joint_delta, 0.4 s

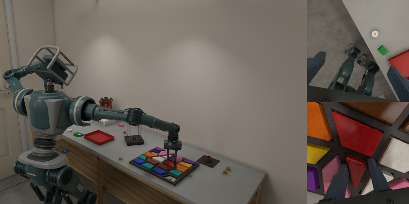R joints 42 96 -71 64 -72 67 129, 263 -712 29, -1 0 -100, -28 96 1, 35. L joints 136 59 -101 105 -59 111 -104, 369 287 373, 0 -1 -100, 46 -89 1, 110. Torso joints 373. Base. Camera -1044 -1010 764, 92 31 -26, 33 -94 4

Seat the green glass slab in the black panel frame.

R579552495598455555498500 L499502499503499498500500 T502
